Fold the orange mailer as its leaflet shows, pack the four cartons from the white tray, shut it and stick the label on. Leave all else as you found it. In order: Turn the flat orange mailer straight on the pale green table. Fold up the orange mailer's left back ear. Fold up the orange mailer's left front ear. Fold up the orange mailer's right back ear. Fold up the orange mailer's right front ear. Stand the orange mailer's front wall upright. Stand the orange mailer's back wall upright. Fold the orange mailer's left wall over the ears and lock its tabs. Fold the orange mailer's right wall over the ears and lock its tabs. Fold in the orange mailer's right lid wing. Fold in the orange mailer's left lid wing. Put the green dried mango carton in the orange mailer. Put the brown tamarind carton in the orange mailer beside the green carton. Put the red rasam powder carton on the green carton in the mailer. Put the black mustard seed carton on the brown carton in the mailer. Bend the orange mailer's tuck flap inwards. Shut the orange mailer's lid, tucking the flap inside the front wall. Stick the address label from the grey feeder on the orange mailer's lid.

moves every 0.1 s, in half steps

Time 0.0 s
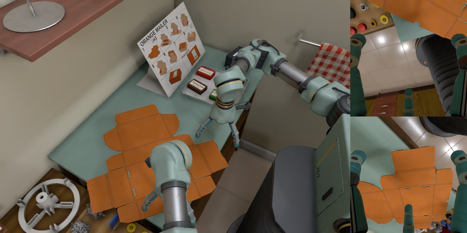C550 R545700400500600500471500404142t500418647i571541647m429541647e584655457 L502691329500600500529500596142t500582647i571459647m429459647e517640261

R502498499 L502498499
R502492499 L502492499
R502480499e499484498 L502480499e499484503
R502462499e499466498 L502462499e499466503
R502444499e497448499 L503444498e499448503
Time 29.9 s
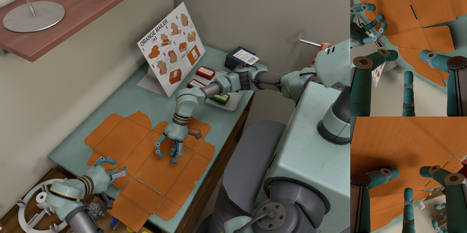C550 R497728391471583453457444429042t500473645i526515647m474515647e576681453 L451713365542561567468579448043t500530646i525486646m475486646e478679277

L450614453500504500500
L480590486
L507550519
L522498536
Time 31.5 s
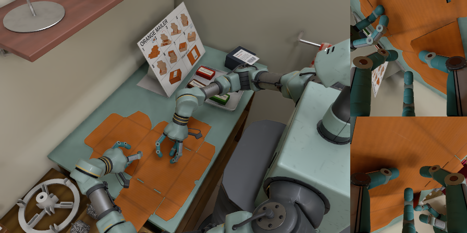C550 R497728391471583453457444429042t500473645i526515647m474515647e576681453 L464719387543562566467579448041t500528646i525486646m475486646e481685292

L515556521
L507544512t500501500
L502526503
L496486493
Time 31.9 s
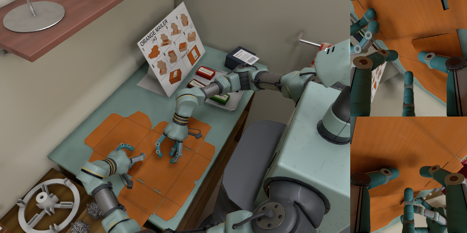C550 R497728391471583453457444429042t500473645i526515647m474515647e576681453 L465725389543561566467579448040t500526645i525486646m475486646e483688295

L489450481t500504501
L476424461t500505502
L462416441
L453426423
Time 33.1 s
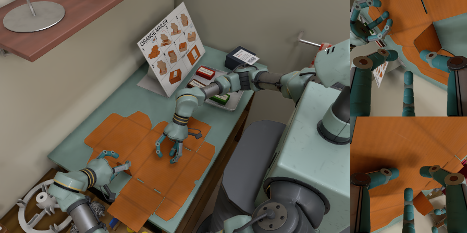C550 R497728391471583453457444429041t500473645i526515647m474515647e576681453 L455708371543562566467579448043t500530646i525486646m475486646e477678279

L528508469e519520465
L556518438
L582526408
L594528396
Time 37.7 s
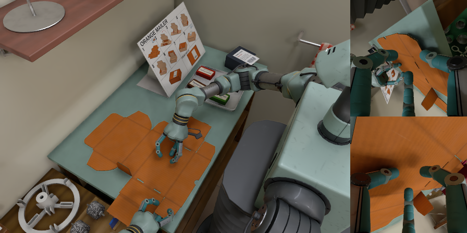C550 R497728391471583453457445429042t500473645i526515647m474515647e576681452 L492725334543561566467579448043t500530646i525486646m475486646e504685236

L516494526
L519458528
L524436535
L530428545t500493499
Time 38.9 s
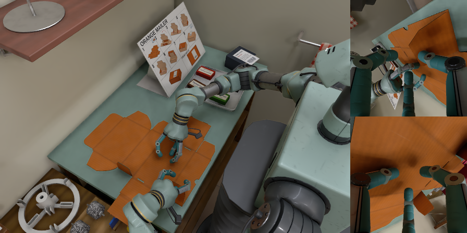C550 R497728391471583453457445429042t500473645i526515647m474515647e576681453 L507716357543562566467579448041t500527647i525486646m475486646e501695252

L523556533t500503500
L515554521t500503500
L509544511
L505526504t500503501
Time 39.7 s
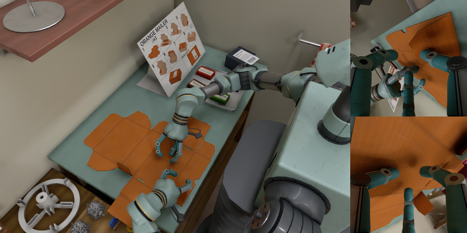C550 R497728391471583453457445429041t500473645i526515647m474515647e576681453 L507718358542562566467579448044t500531647i525486646m475486646e502697253

L452426426
L448438419t500499500
L449456432t500498499
L454470451
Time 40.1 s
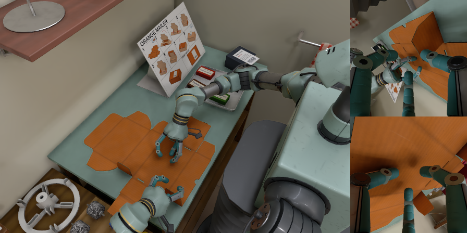C550 R497728391471583453457445429042t500473645i526515647m474515647e576681453 L499709346542562566467579448043t500531646i525486646m475486646e499688244

L467484473t500498500
hold
hold
hold
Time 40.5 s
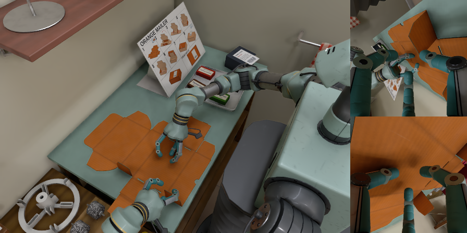C550 R497728391471583453457445429042t500473645i526515647m474515647e576681453 L496708344543561566467579448042t500529647i525486646m475486646e498685242

hold
R504476502497502499500 L481468511495504503500t500504500i504497500m496497500
R505438516496502500500 L465442524488508507500t500513500i511493500m489493500
R506428555489504505500t500476505 L464438536480514512500t500517500i515491500m485491500
R505438600483502510500t500486502 L478452541471520518500
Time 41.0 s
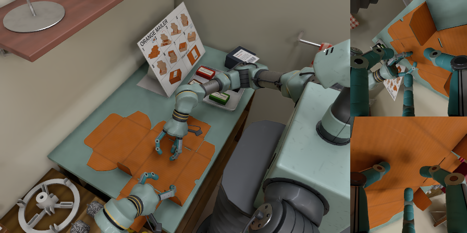C550 R497723393470583452457444430056t500452650i526515647m474515647e576678455 L492702346543565562463576446063t500540647i534480646m467480646e492682247

R506462632478502514500t500511499 L496474543466526521500i507496500
R505482650476500515500t500519497 L506486541461530521500
R503496655475500517500t500518497 L508496540460530522500
R500502657475500517500 L510500539460530522500
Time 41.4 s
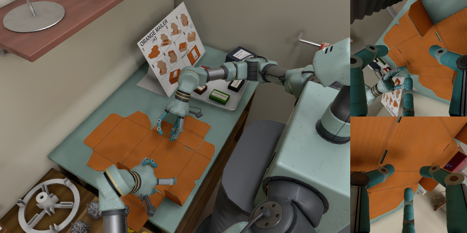C550 R497718413465574443460433437046t500466648i526515647m474515647e587676460 L491700352543580542448560440077t500547647i540477646m460477646e480675262

R498504658475500517500t500504499 L510504539461530524500
R500504650475500517500 L511504538462532523500
R500500612 L511506538462532523500
R502498564489502509500 L514508538462532523500
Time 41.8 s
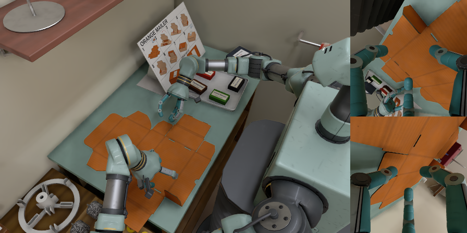C550 R497719436459563434466423447044t500470647i526515647m474515647e590674462 L493701358538591518432541439078t500547647i540477646m460476646e471667279

L515512540461530524500
L517518543461530524500
L522530552462530523500
L529546559463528520500
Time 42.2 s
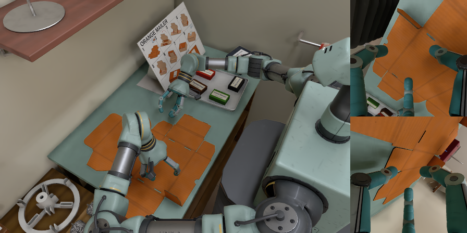C550 R497719439458561433467421448044t500470647i526515647m474515647e590674462 L495704364528596494419520445078t500547647i540477646m460476646e468658299

L537572569473522517500
L541588571
L534576552
hold
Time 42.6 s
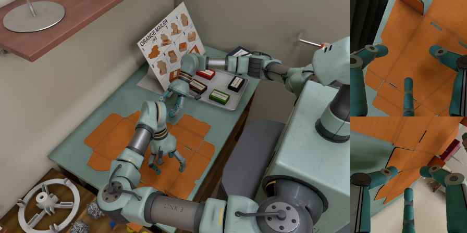C550 R497719440458561433467421448044t500470647i526515647m474515647e590674462 L500716374520596479413508451078t500547647i540477646m460476646e473660317

hold
hold
hold
hold
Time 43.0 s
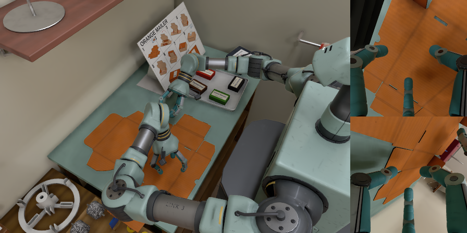C550 R497719439458561433467421448044t500470647i526515647m474515647e590674462 L501718375519596480413507452078t500547647i540477646m460476646e474661318

L502498499
L502498499
Li514492500
hold
Li514492499
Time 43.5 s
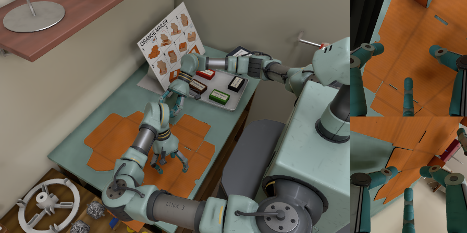C550 R497719439458561433467421448044t500470647i526515647m474515647e590674462 L501719375519596480413508452085t500547647i549471647m460476646e474661319

Li514492497
Li514492497
Li514492496
Li510494497
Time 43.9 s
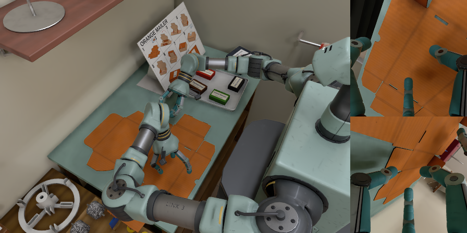C550 R497719439458561433467421448044t500470647i526515647m474515647e590674462 L501719376520596480413508452097t500547647i565462644m460476646e474661319

Li508495498
Li506497499
Li505497499
Li505497499
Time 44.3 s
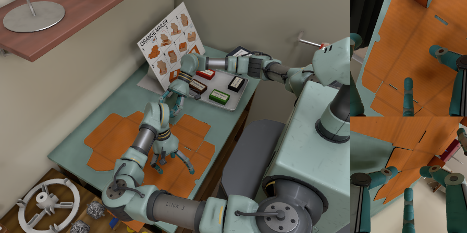C550 R497719439458561433467421448044t500470647i526515647m474515647e590674462 L501719375520596480413508452105t500547647i575456641m460476646e474661319

Li505497498
Li505497498
Li505497498
Li505498498
Li504498498
Li504498498
L501496495i504497498
Li504498498
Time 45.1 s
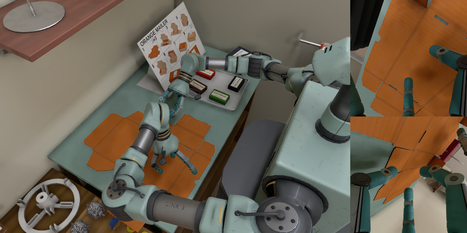C550 R497719439458561433467421448044t500470647i526515647m474515647e590674462 L501718375520596480413508452112t500547647i586451637m460476646e474661319

Li503498498
hold
hold
R498516497 L503528498
R497530495500498500500 L503556498
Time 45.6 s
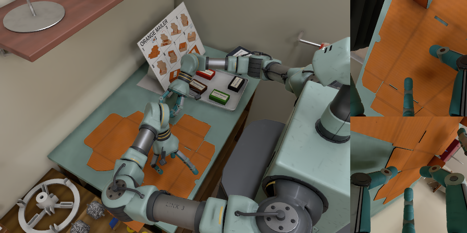C550 R497719440458561433467421448044t500470647i526515647m474515647e590674462 L501719375519596480413508452114t500547647i588449635m460476646e474662318

R496532493 L503572498
L501570497
L501556497500500500500
L501542497
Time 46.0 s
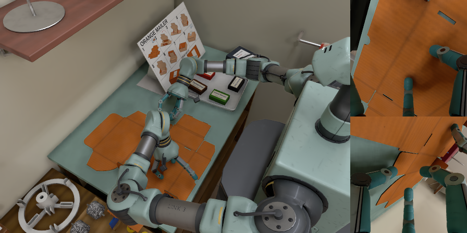C550 R496724439458561433468421448044t500470647i526515647m474515647e588676460 L501729376520596480413508452113t500547647i588449635m462477645e476667318

L503532493
R501498497
hold
hold
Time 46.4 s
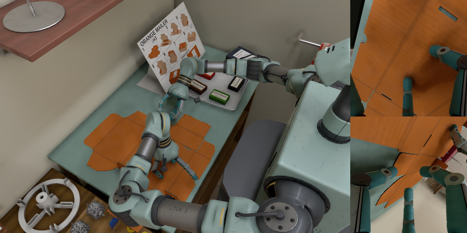C550 R496724439458561433468421448044t500470647i526515647m474515647e588676460 L501730376519597482413508451112t500547646i588449635m464477643e476668318

hold
hold
R499498498
R497498499
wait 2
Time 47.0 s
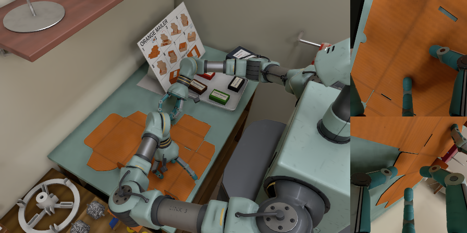C550 R496724439458561433468421448044t500470647i526515647m474515647e588676460 L501730376519597482413508451112t500547646i588449635m464476643e476668318

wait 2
R499506494
R496514490
R495520489
R494518487
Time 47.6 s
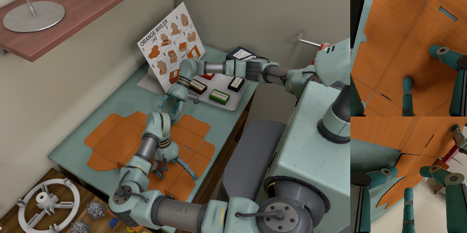C550 R496725438458561433468421448044t500470647i526515647m474515647e587677459 L501730376519597482413508451112t500547646i588449635m464476643e476668318

R494512487
R492506484
R491502482
R490500480t500498500
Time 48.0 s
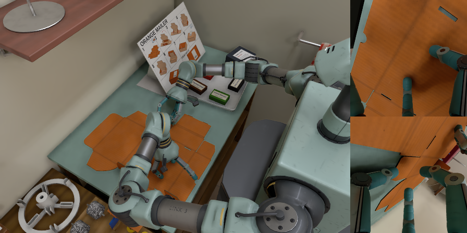C550 R495727437458561433468421448042t500472646i526515647m474515647e586678459 L501730376518597482413508451112t500547646i588449635m464476643e476668318

R490492483
R490486483
R491478482t500498501
R491472482
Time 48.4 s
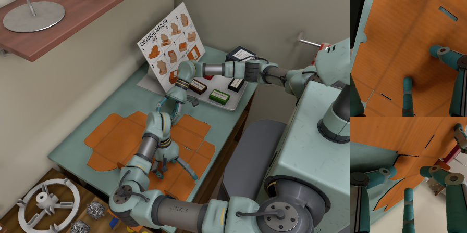C550 R494726436458562434467422447046t500467647i526515647m474515647e586677459 L501730376518597482413508451112t500547646i588449635m465477643e476668318

R490466480t500503500
R490460480t500506499
R487456475t500508499
R487458475t500510498
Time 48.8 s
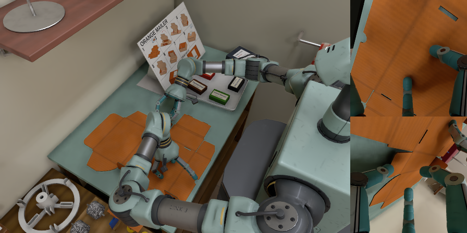C550 R493721435458563434467422447048t500464648i526515647m474515647e586676460 L501730376518597482413507451111t500547646i588449635m465477643e476668318

R495472489t500511498
R506488506t500511498
R509500511
R509502511498500501500
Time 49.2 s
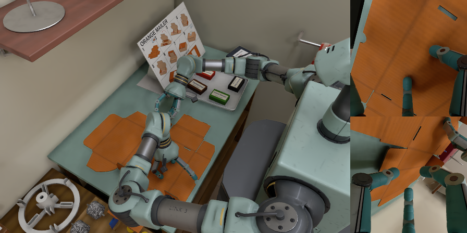C550 R493718434459562433467421448041t500475646i526515647m474515647e586675461 L501730376518597482413508451111t500546646i588449635m465477643e476668318

Rt500497501
Rt500495501
hold
hold
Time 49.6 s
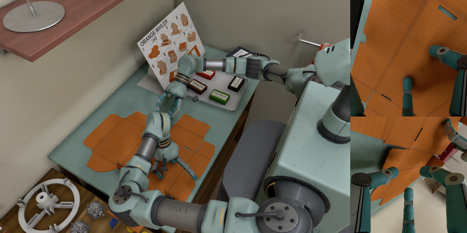C550 R494718435458561433468421448043t500471647i526515647m474515647e587675461 L501730376518597482413507451111t500546646i588449635m465477643e476668318

R501528502
R500554504
R493558493
R488536480
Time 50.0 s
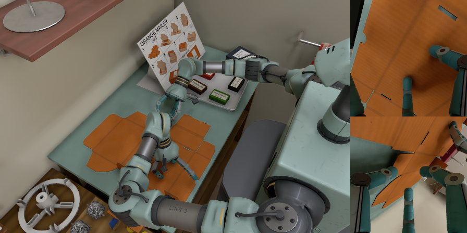C550 R494724436458561433468421448043t500471647i526515647m474515647e586677459 L501730376518597482413507451111t500546646i588449635m465477643e476668318

R482494471
R479456466
R475434459498498501500
R472426449t500507499
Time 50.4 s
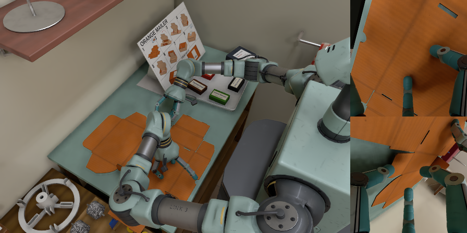C550 R492721434458562434467422447047t500465648i526515647m474515647e585676460 L501730376518597481413507451110t500547646i588449635m467479643e476668318

R466436436t500508499
R461448425t500508499
R455470415t500505499
R451490413t500499501
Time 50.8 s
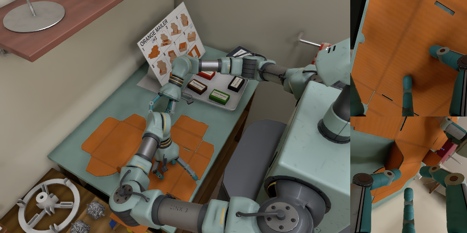C550 R487712425459562433468421447038t500478644i526515647m474515647e581674459 L501730376518596481413507451108t500546646i588449635m468479643e476668318

R454512418t500494502
R457530426t500490504
R464548437t500487505
R470560450t500485505
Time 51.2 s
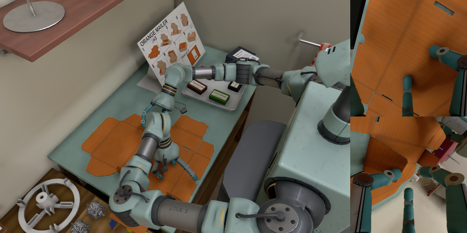C550 R480715414459562433468421448041t500474646i526515647m474515647e575677454 L501730376518596481413507451108t500546646i588449635m468478643e476668318

R478556464t500492502
R487552475
R493544485
R499526494t500498500
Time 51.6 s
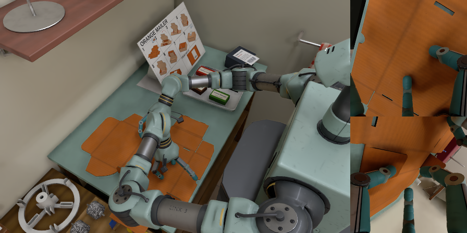C550 R478723409459561433468421448046t500467648i526515647m474515647e572681450 L501730376518596481413507451108t500546646i588449635m468478643e476668318

R503486505t500499500
R510450517
R523424538
R535416558t500499500
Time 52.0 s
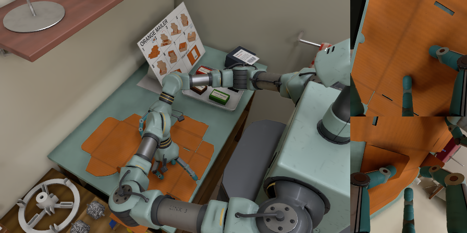C550 R479719411459561433468421448046t500467647i526515647m474515647e573679452 L501730376519596481413507451108t500546646i588449635m468478643e476668318

R548426574t500501500
R548438583t500503499
R528456581
R504470572
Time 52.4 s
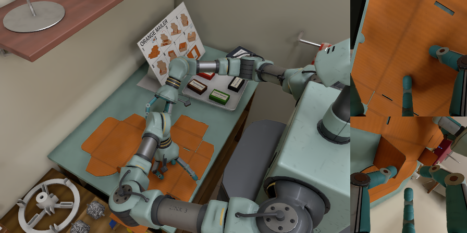C550 R485709423458561433468421448044t500469647i526515647m474515647e580673459 L501730376518596481413507451108t500546646i588449635m468479643e476668318

R491482550
hold
R494496509
hold
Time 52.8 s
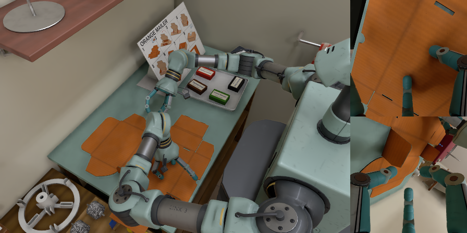C550 R484707429459561433468421448044t500470647i526515647m474515647e578670460 L501730376519596481413507451108t500546646i588449635m468479643e476668318

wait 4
R499500498
hold
hold
R468514489495502503500
R435526479490504506500
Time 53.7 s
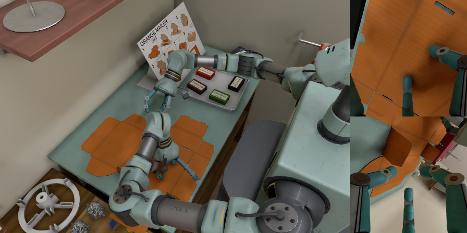C550 R482708429458560432468420449044t500470647i526515647m474515647e578670460 L501730376518596481413507451108t500546646i588449635m468479643e476668318

R410540468486504508500
R408550460486504508500
R431562453490504506500
R462570446
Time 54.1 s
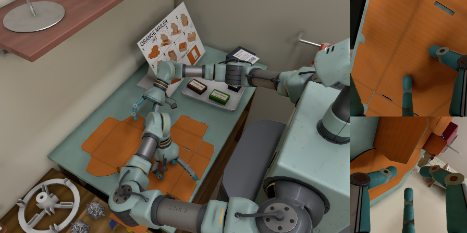C550 R469716423455554429471416455044t500470647i526515647m474515647e565674451 L501730376519596481413507451108t500546646i588449635m468478643e476668318

R492552453 L501522495
R510522466499502503500 L500522496
R519490477500500504500e525520503 L496522498
R523470484501500506500 L495522499
